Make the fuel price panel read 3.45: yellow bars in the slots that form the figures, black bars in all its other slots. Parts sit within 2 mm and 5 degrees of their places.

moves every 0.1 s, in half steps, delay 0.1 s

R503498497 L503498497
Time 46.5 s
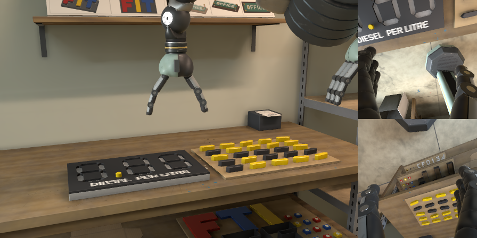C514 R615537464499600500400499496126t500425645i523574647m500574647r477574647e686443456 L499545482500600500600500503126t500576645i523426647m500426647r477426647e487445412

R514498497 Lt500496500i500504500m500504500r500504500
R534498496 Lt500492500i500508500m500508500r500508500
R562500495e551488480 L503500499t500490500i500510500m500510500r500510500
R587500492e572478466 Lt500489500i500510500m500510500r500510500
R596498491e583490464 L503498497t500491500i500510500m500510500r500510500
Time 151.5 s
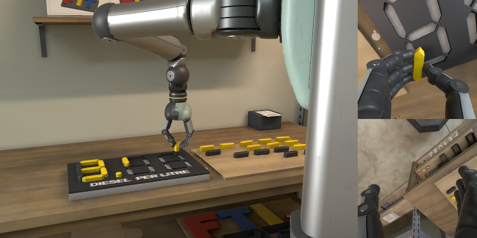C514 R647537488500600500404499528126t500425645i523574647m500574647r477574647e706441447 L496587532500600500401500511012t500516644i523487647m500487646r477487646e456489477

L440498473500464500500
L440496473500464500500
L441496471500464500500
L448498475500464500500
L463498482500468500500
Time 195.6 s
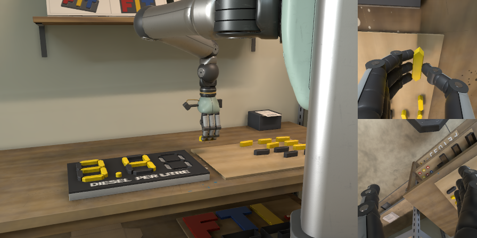C514 R646537488500600500404499528126t500425645i523574647m500574647r477574647e706442447 L521587554500600501470500596012t500515644i523486646m500486646r477486647e476489502

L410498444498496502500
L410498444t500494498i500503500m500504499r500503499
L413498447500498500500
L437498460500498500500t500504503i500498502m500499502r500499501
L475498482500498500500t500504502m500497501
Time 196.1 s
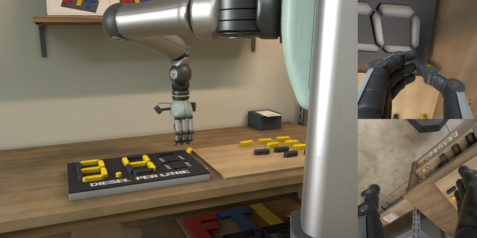C514 R646536487500600500404500528126t500425645i523574647m500574647r477574647e706442447 L498587541500600500468500595001t500509643i523490646m500490646r477490646e461489485

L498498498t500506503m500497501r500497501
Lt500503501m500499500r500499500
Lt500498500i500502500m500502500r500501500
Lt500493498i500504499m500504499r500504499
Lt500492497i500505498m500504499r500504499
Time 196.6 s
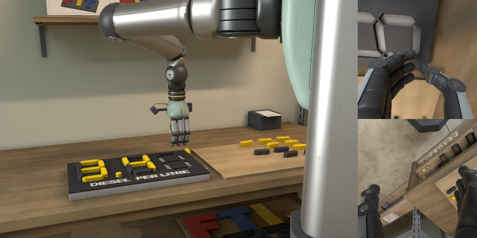C514 R647537488499600500404499528126t500425645i523574647m500574647r477574647e706442447 L498587541500600500468500595003t500510644i523490646m500490646r477490646e460489484

L502498498500494500500t500497498i500500499m500500499r500500499
L505498503500486500500t500510501i500490501m500491501r500490501
L509500508500478500500t500521502i500482501m500488501r500482501
L510500510500470500500t500522502i500482501m500483501r500482501
L510500510502464500500
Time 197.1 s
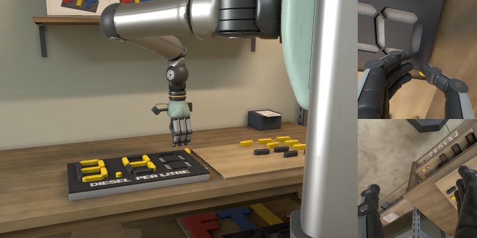C514 R647537488500600500404500528126t500425645i523574647m500574647r477574647e706442447 L499588543500600500453500588023t500521644i523479646m500480646r477478646e462489486

L510500510502462500500
L510502510500462500500
L510502510500464500500
L510500510500464502500
L510500510500462502500
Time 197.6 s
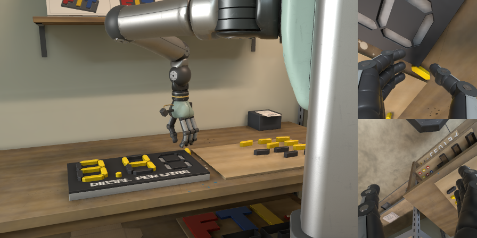C514 R647537488500600500404500528126t500425645i523574647m500574647r477574647e706442447 L501588546500600500426500567040t500530644i523472646m500472646r477472646e464490490

L512500513500462500500
L510500510502464500500
L510500510502464500500
L510500510500464500500
L510500510500464500500
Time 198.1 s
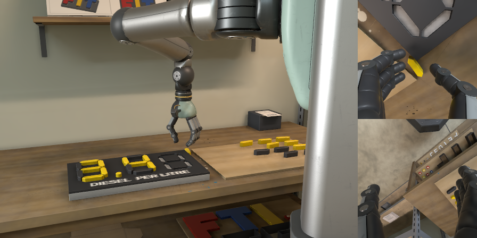C514 R647537488500600500404500528126t500425645i523574647m500574647r477574647e706442447 L504589550500600500406500534040t500530644i523472646m500472646r477472646e467491493

L510502510500464500500e516498520
L510502510500464500500
L510500512502464500500
L510500510502464500500
L512500511500464500500
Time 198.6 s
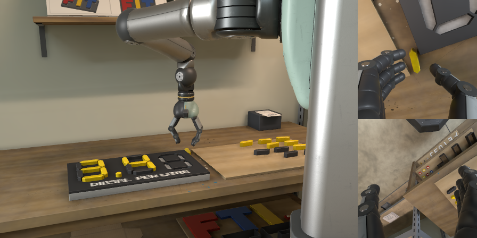C514 R647537488500600500404500528126t500425645i523574647m500574647r477574647e706442447 L507590554500600500400500500040t500530644i523472646m500472646r477472646e470492496

L510500508500468500500
L507500506500476500500
L503498503500486500500
hold
hold
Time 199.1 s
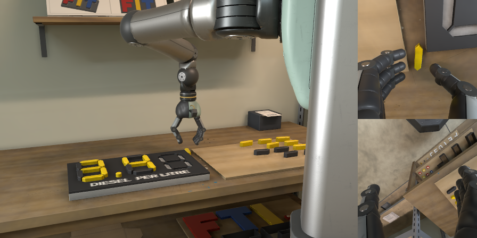C514 R647537488500600500404500528126t500425645i523574647m500574647r477574647e706442447 L508591556500600500401500484040t500530644i523472646m500472646r477472646e472493498

L498516500
L497532503502500502500
L498524502
L500506500
hold
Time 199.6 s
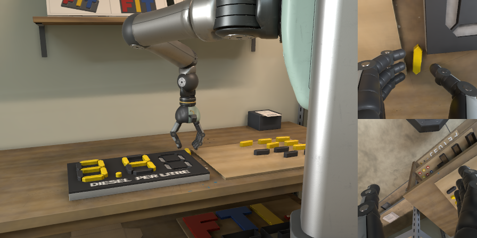C514 R647537488500600500404500528126t500425645i523574647m500574647r477574647e706442447 L507595557499600500401499484040t500530644i523472646m500472646r477472646e473494499

hold
hold
hold
L502504498500498498500
L502510500
L500514498
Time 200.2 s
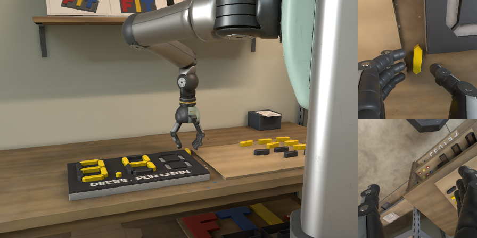C514 R647537488500600500404499528126t500425645i523574647m500574647r477574647e706442447 L507596557500600500401500483040t500530644i523472646m500472646r477472646e473495499

L500514498
L500514498
L501510496
L501504496
Lm500499501
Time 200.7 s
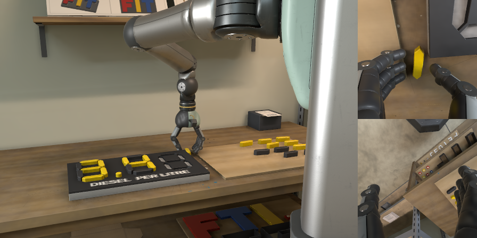C514 R647537488500600500404499528126t500425645i523574647m500574647r477574647e706442447 L507600557500600501401500483039t500530644i523473646m500473646r477472646e474496499

Lr500499501
Li500499500
Lt500499500i500501500m500500501r500500501
Lt500496500i500505500m500504500r500504500
Lt500492500i500508500m500507500r500507500
Lt500489500i500511500m500510500r500510500
Lt500489500i500512500m500511500r500511500
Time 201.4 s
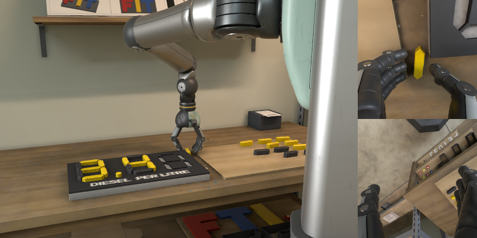C514 R647537487499600500404499528126t500425645i523574647m500574647r477574647e706442447 L508599557501600501401501484033t500526644i523478646m500475646r477475646e474496499

Lt500489500i500510500m500512500r500512500
Lt500496500i500505500m500512500r500505500
Lt500496500i500504500m500507499r500505500
Lt500501500i500501500m500506499r500501500
Lt500499500m500501500
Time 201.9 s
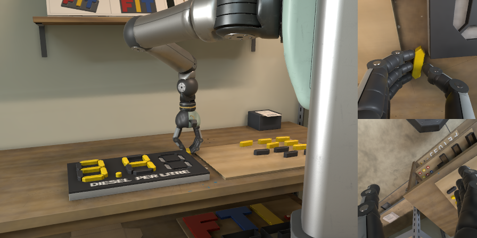C514 R647537488500600500404499528126t500425645i523574647m500574647r477574647e706442447 L507600557500600500401500483014t500517645i523487647m500485647r477486647e474496499

Lt500495498i500502499m500503499r500502499
Lt500490496i500504498m500504498r500504498
Lt500490496i500505498m500505498
Lr500504498
L500494498
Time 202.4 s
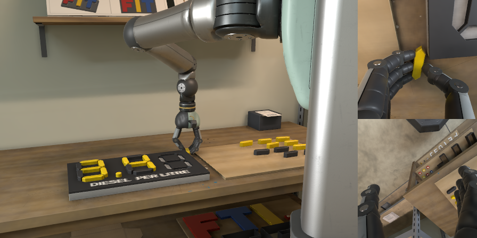C514 R647537488500600500404499528126t500425645i523574647m500574647r477574647e706442447 L507600557500600500401500483012t500516644i523488646m500486647r477486646e474496499

L500482498
L502466498500502500500
L502452498498506502500
L501450496498510502500
L498460491500520500500
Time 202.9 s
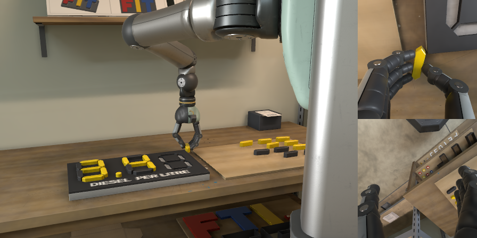C514 R647537488500600500404500528126t500425645i523574647m500574647r477574647e706442447 L507593557500600499401500486012t500516644i523488646m500486647r477486646e473493499

L493476486500530500500
L489484483500536500500
L490490481500538500500e491488494
L488494479500536500500
L490496479500536500500
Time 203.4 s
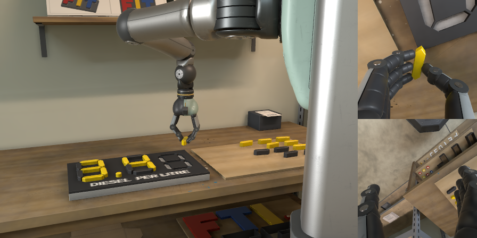C514 R646537488500600500404500528126t500425645i523574647m500574647r477574647e706442447 L505588553500600500401500516012t500516644i523488646m500486647r477486646e469490495

L488498479500536500500
L486498479500536500500
L488498479498536500500
L488498479500536500500
L490498479500536500500
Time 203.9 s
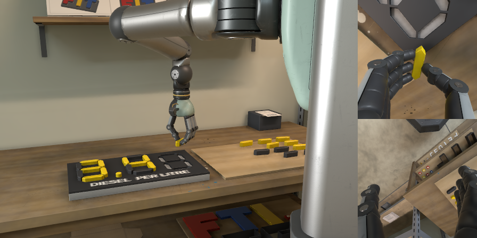C514 R647537488500600500404500528126t500425645i523574647m500574647r477574647e706442447 L501588548500600499413500549012t500516644i523488646m500486647r477486646e465490490

L488496479500536500500
L488496479500536500500
L488498479500536500500
L488498479500536500500
L488498479500538500500
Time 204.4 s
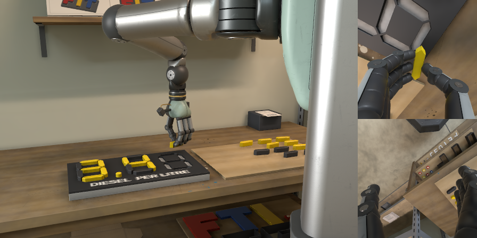C514 R647537488500600500404500528126t500425645i523574647m500574647r477574647e706442447 L498588543500600500434500575012t500516644i523488646m500486647r477486646e461490485

L488498479500536500500
L490498479500536500500
L491498484500534500500
L494498489500528500500
L497496493500516500500
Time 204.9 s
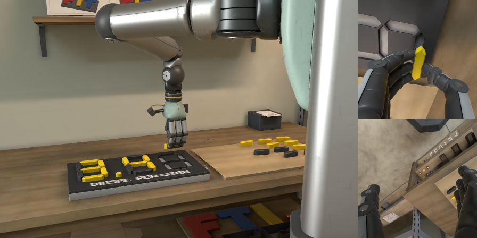C514 R647537488500600500404500528126t500425645i523574647m500574647r477574647e706442447 L495588539500600500462500593012t500516644i523488646m500486647r477486646e458490481

hold
hold
hold
L493504494500492500500
L486510491500484500500
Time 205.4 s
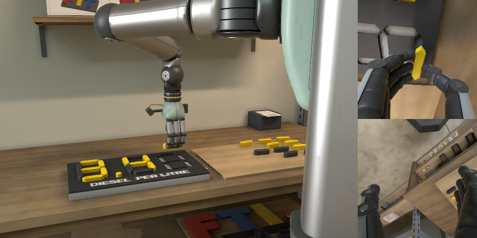C514 R647537488500600500404499528126t500425645i523574647m500574647r477574647e706442447 L493589538500600500463500593012t500516644i523488646m500486647r477486646e458490481

L488514491500486500500
L495518495500492500500
L499518496
L501514496
L500510498
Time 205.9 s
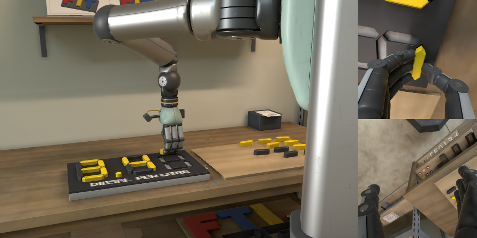C514 R647537488500600500404500528126t500425645i523574647m500574647r477574647e706442447 L492593537500600500458500591012t500516644i523488646m500486647r477486646e458491480

L500508498
L501506496
L499502496
hold
hold
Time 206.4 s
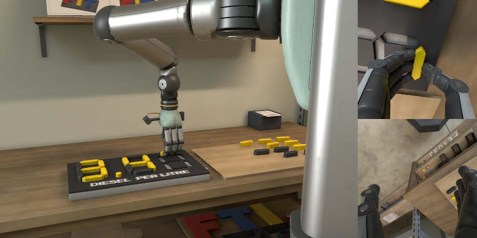C514 R647537488500600500404499528126t500425645i523574647m500574647r477574647e706442447 L491594537500600500458500591012t500516644i523488646m500486646r477486646e458491480

hold
Lt500496499i500503499m500502500r500502500
L502498498t500499500i500501500m500501500r500501500
Lt500501500i500499500m500499500r500499500
Li500499500
Lt500501500i500498500m500498500r500499500
Lt500501500m500498500r500498500
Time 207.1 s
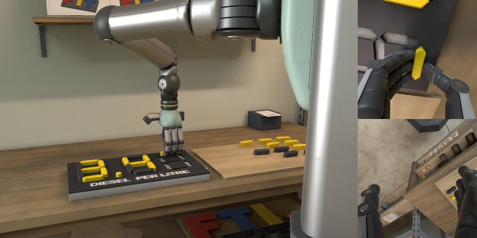C514 R647537488500600500404500528126t500425645i523574647m500574647r477574647e706442447 L491594537500600500458500591014t500517644i523487647m500485647r477485646e458491481

Lt500506500i500494500m500494500r500494500
L502496498t500511500i500489500m500489500r500491500
L504478499t500516500i500487500m500486500r500489500
L510458500502502500500t500512500i500490500m500491500
L530460502502504500500t500505500m500496500e505488513
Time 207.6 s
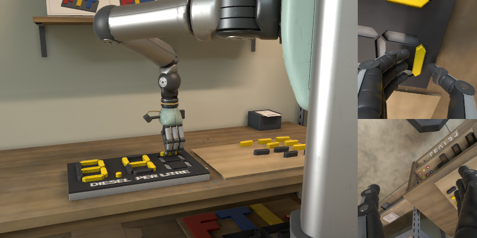C514 R647537488500600500404500528126t500425645i523574647m500574647r477574647e706442447 L492590537500600500459500591040t500530645i523475647m500472647r477475646e458490480

L556474508500506500500
L579486515t500498500r500499500
L596492519500506502500
L604494520500506500500t500499500
L604496518500506500500
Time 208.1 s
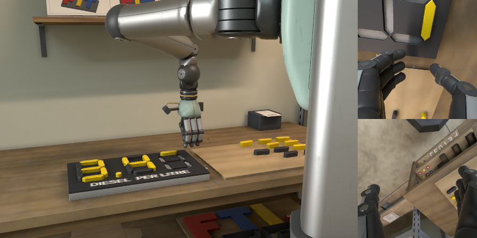C514 R647537488500600500404500528126t500425645i523574647m500574647r477574647e706442447 L516587542499600500464500593041t500530645i523472647m500472647r477473646e467490493

L603498518500506500500e565500567
L602496520500506500500e569498562
L604496520500506500500e578492564
L603498518500506500500e582490558
L603498518502506498500e582492554
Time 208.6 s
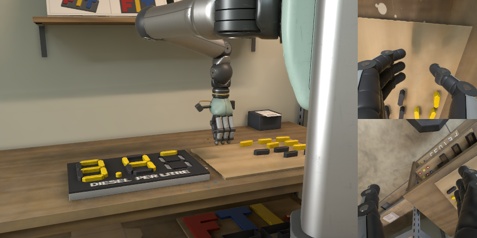C514 R647537488500600500404500528126t500425645i523574647m500574647r477574647e706442447 L544587548499600500469500595041t500530645i523472647m500472647r477472646e486488510

L601498517502504500500
L603498518500504500500
Re500502502 L604498518500506498500e600488540
L602498520500506498500e601484536
L600496519502506500500e601498526
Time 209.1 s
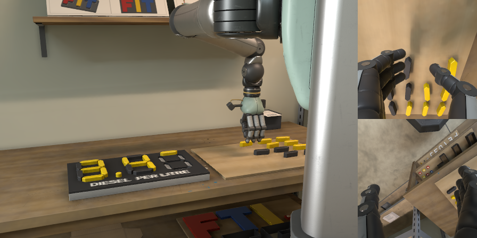C514 R647537488500600500404500528126t500425645i523574647m500574647r477574647e706442447 L569586553500600500473500596041t500530645i523472647m500472647r477472646e511486520

L601500517502506500500e604504520
L603500518500506500500e611496516
L602496520500506498500e613488506
L599498517502506500500
L600504519502506500500
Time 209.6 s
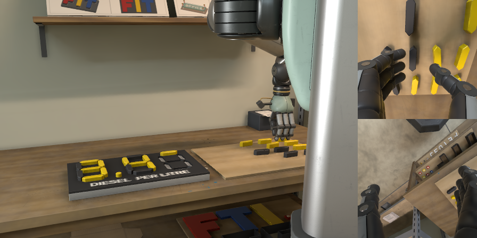C514 R647537488499600500404499528126t500425645i523574647m500574647r477574647e706442447 L597586559499600500479500598041t500530645i523472647m500472647r477472646e540485523

L599516517500506500500
L577520514500504498500
L551522509502504498500
L524514503
hold
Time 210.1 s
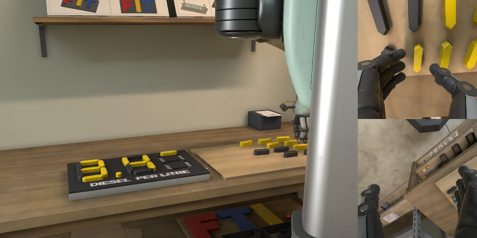C514 R647537488499600500404499528126t500425645i523574647m500574647r477574647e706442447 L616592563499600500483500599041t500530645i523472647m500472647r477472646e564492517

hold
hold
hold
hold
L497500497
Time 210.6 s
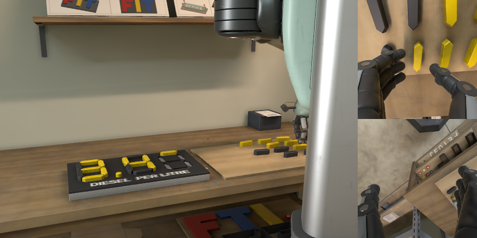C514 R647537488499600500404499528126t500425645i523574647m500574647r477574647e706442447 L616592563499600500483499599041t500530645i523472647m500472647r477472646e563492518

L495500497
hold
hold
hold
L497514497t500497500i500504500m500503500r500503500
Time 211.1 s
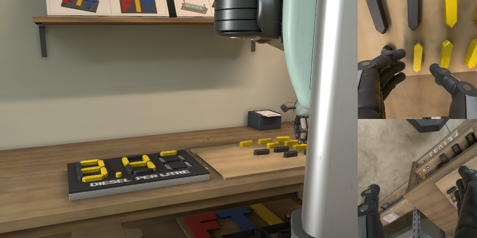C514 R647537487499600500404499528126t500425645i523574647m500574647r477574647e706442447 L615592563499600500483499599041t500530645i523472647m500472647r477472646e563492518

L495528497498498500500t500494500i500507500m500507500r500507500
L495530497t500490500i500510500m500510500r500510500
L497522497t500489500i500511500m500512500r500511500
L499512496t500489500i500512500m500512500r500512500
Lt500490500i500506500m500505500r500505500
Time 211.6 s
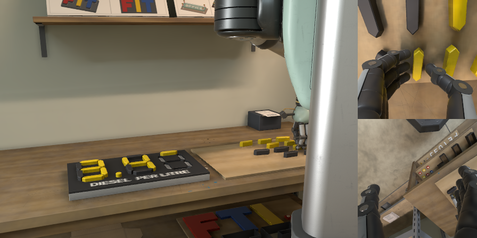C514 R647537488499600500404499528126t500425645i523574647m500574647r477574647e706442447 L615598563500600499482500598015t500518645i523486647m500485647r477486647e565496517

Lt500495500i500505500m500505500r500505500
Lt500499499i500502499m500501499r500501499
Lt500496497i500504498m500504498r500504498
L497494497t500492496i500505497m500505498r500505498
L493474496500502498500t500490496
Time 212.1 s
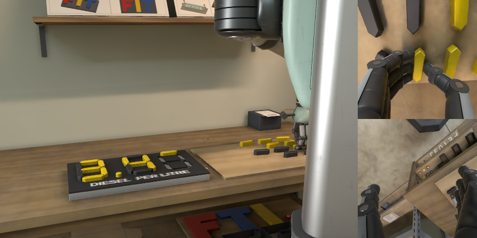C514 R647537488499600500404499528126t500425645i523574647m500574647r477574647e706442447 L615598563500600500482500598012t500517644i523488646m500487646r477487646e565496517

L487454495500508498500i500504499
L466454489500518500500t500491497
L443462480500526500500
L416472472500530500500t500492497i500505498
L398480468500532500500
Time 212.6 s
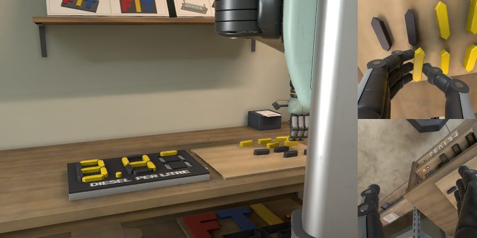C514 R647537487499600500404499528126t500425645i523574647m500574647r477574647e706442447 L604588559500600500500500600012t500516644i523487647m500487646r477487646e546486522

L391490464498530500500e390470507
L391496464498530500500
L395498463498532500500
L393498465500532502500
L395498465500530502500
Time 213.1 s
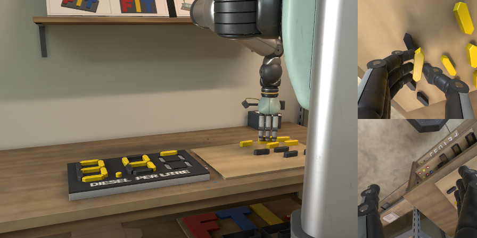C514 R647537488499600500404499528126t500425645i523574647m500574647r477574647e706442447 L575587550500600501529499596012t500516644i523487646m500487646r477487646e516480521

L393498463498530500500
L393498465498530500500
L391498464500532502500e410486460
L395498465500532502500e412500454
L397498464498530500500e409512448
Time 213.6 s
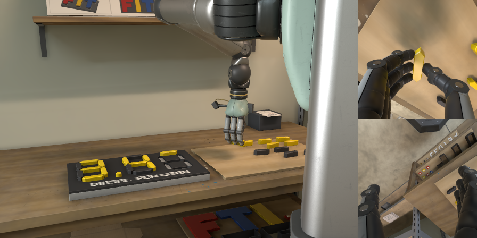C514 R647537487499600500404499528126t500425645i523574647m500574647r477574647e706443447 L546587541500600500556500583012t500516644i523487646m500487646r477487646e489478511

L395498463498530500500e405524437
R500500498 L395498465500530500500e413528430
L391500462500532502500e420522426
L395496465500532502500
L397498466500530500500
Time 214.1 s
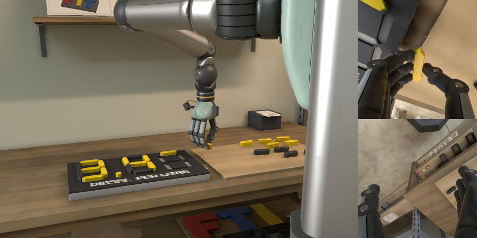C514 R647536488500600500404499528126t500425645i523574647m500574647r477574647e706442447 L516587531500600500577500564012t500516644i523487646m500487646r477487646e465483491

L397498464500530500500
L395498463500532500500
L403498465500532502500
L420498473500530502500
L446498482500524502500
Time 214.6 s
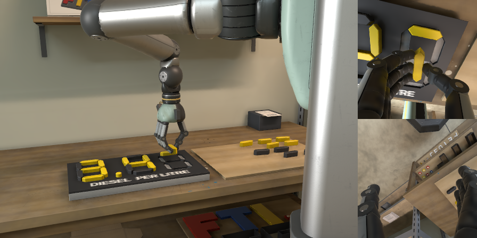C514 R646537488500600500404499528126t500425645i523574647m500574647r477574647e706442447 L490587523500600500592500539012t500516644i523487646m500487646r477487646e452489467

L473498490500514500500
hold
hold
hold
L501498496500500502500
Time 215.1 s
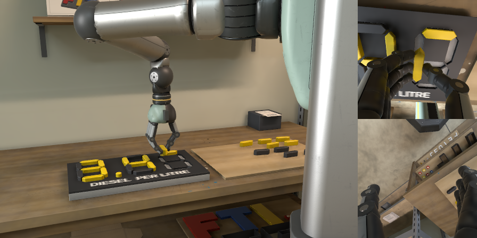C514 R647537488500600500404499528126t500425645i523574647m500574647r477574647e706442447 L486587522501600500594500533012t500516644i523487646m500487646r477487646e450490464

Lr500506498
L499502504
L495510515502498500500
L494516517500496500500
L496520511
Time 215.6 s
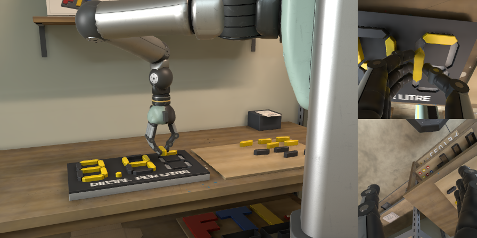C514 R647537488500600500404500528126t500425645i523574647m500574647r477574647e706442447 L485589524500600500594500534012t500516644i523487646m500487646r477487646e451489467

L497520505
L500516500
L501512496
L503508497
L502506498
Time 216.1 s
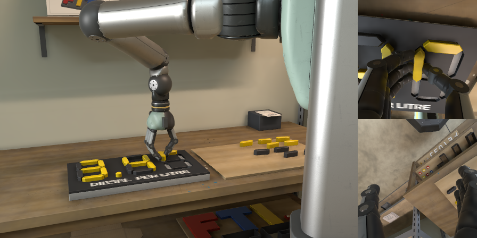C514 R647537488500600500404500528126t500425645i523574647m500574647r477574647e706442447 L485594525500600499594500535012t500516644i523487646m500487646r477487646e452489469

L500502500
hold
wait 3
L502498498
L504498499
hold
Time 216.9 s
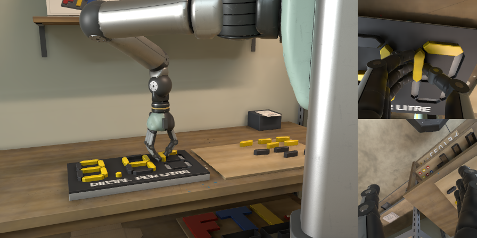C514 R647537488500600500404500528126t500425645i523574647m500574647r477574647e706442447 L485595526500600500594500535012t500516644i523487646m500487646r477487646e453489470

hold
L503498497t500494498i500503499m500503499r500504498
Lt500498500i500501500m500501500r500501500
Lt500501500i500499500m500499500r500499500
hold
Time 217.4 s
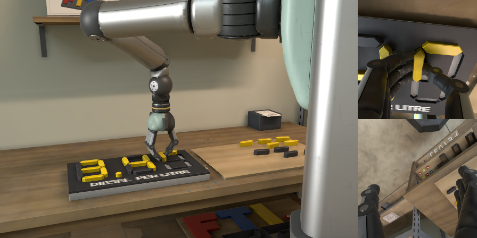C514 R647537488500600500404500528126t500425645i523574647m500574647r477574647e706442447 L485595526500600500594500535013t500517645i523487647m500486647r477486647e453489470

Lt500501500i500499500m500499500r500499500
Lt500501500i500499500m500499500
Lt500504500i500497500m500497500r500497500
L501496496500498500500t500508500i500490500m500491500r500493500
L503478497502496500500t500514500i500486500m500488500r500489500
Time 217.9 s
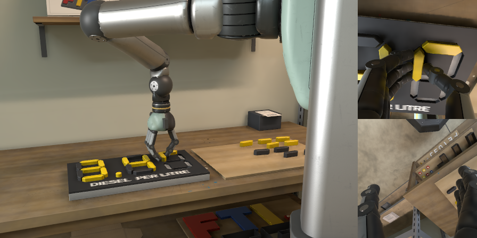C514 R647537488500600500404499528126t500425645i523574647m500574647r477574647e706442447 L485595526500600500594500535017t500519645i523484647m500484647r477484647e453489470

L510458500502490500500m500489500r500489500
L530460502500478500500t500506500i500494500r500493500
L556476506500468500500i500498500m500497500
L581486511500464500500
L598490513500464500500
